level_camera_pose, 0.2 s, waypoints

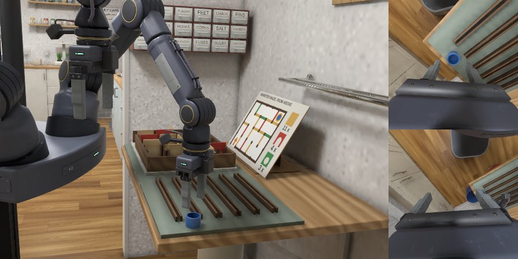R -193 141 772, 0 100 0, 22 0 98, 110. L 14 395 935, -1 100 1, 49 0 87, 64. Base. Camera 1265, 1 22 97, 100 -4 0
R452535443500600500522500598110 L503599484499600501549500587064 B500500500

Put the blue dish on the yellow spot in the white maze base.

L504603483500600500551500586064
